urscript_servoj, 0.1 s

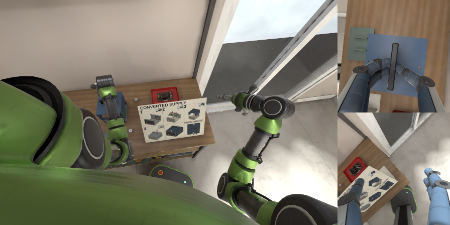R joints 4 5 131 45 -99 112, 523 -161 1239, 42 6 -91, -18 -97 -14, 126, tips 0 -75 146, 12 74 147, -12 74 147. L joints 37 5 105 -11 -71 163, 416 556 1072, -24 27 -93, 88 46 -9, 8, tips 0 11 144, 12 -14 146, -12 -14 146. Torso joints 838. Base. Camera 94 22 1824, 43 15 -89, 33 -94 0
servoj([0.0688, 0.0867, 2.2929, 0.7848, -1.7346, 1.9620]) # right
rq_move(0) # right
set_thumb([0.000, -0.075, 0.146]) # right
set_index([0.012, 0.074, 0.147]) # right
set_middle([-0.012, 0.074, 0.147]) # right
servoj([0.6403, 0.0815, 1.8284, -0.1835, -1.2430, 2.8364]) # left
rq_move(239) # left
set_thumb([0.000, 0.011, 0.144]) # left
set_index([0.012, -0.014, 0.146]) # left
set_middle([-0.012, -0.014, 0.146]) # left
set_torso([0.838])
set_base([0.000, 0.000, 0.0000])

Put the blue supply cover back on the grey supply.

servoj([0.6405, 0.0757, 1.8023, -0.1857, -1.2109, 2.8415]) # left
rq_move(255) # left
set_thumb([0.000, -0.008, 0.135]) # left
set_index([0.012, 0.002, 0.140]) # left
set_middle([-0.012, 0.004, 0.138]) # left
set_base([0.000, 0.000, -0.0002])
